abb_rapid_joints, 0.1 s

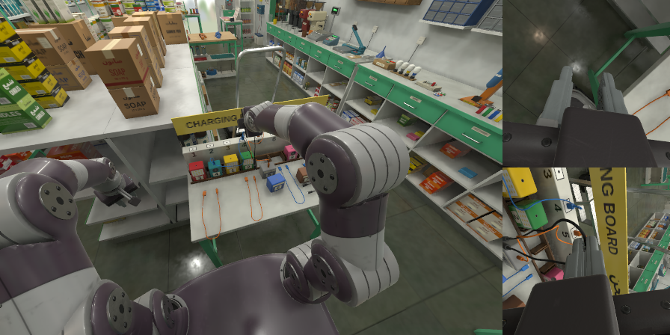R joints -5 -9 27 96 -14 13 -74, 557 -161 403, 79 1 -61, 61 1 79, 2. L joints 15 0 36 93 -11 34 27, 461 322 233, 26 18 -95, 56 -83 -1, 31. Torso joints 701. Base. Camera 17 -22 775, 64 -19 -74, -29 -96 0
T_ROB_R: MoveAbsJ [-4.6,-8.6,27.1,96.0,-13.9,13.3,-74.1], vmax, fine, tool0;
T_ROB_R: g_MoveTo 2.3;
T_ROB_L: MoveAbsJ [15.2,0.2,36.1,93.0,-11.3,33.8,27.1], vmax, fine, tool0;
T_ROB_L: g_MoveTo 30.9;
Set_torso [701.1];
Set_base [0.0,0.0,0.0];

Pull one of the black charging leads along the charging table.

T_ROB_R: MoveAbsJ [-3.7,-9.3,26.5,95.8,-13.2,11.3,-75.3], vmax, fine, tool0;
T_ROB_R: g_MoveTo 0.0;
Set_base [-0.1,0.1,0.0];
